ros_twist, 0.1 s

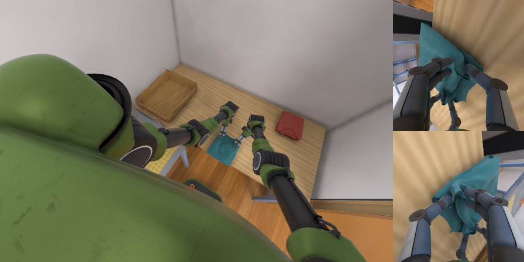R 548 -20 46, -58 14 -80, -77 24 59, 22, tips 0 -20 145, 12 19 146, -12 19 146. L 549 114 47, -57 -14 -81, 77 24 -59, 22, tips 0 20 145, 12 -19 147, -12 -19 146. Base. Camera 89 35 943, 38 25 -89, 55 -84 0

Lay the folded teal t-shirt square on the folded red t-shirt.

right_twist: {linear: {x: 0.026, y: -0.001, z: 0.060}, angular: {x: 0.00, y: -0.33, z: 0.00}}
right_gripper: {position: 0.023}
right_thumb: {thumb_x: 0.000, thumb_y: 0.000, thumb_z: 0.000}
right_index: {index_x: 0.000, index_y: 0.000, index_z: 0.000}
right_middle: {middle_x: 0.000, middle_y: 0.000, middle_z: 0.000}
left_twist: {linear: {x: 0.026, y: -0.002, z: 0.058}, angular: {x: -0.03, y: -0.29, z: -0.04}}
left_gripper: {position: 0.022}
left_thumb: {thumb_x: 0.000, thumb_y: 0.000, thumb_z: 0.000}
left_index: {index_x: 0.000, index_y: 0.000, index_z: 0.000}
left_middle: {middle_x: 0.000, middle_y: 0.000, middle_z: 0.000}
cmd_vel: {linear: {x: 0.000, y: 0.000}, angular: {z: 0.00}}
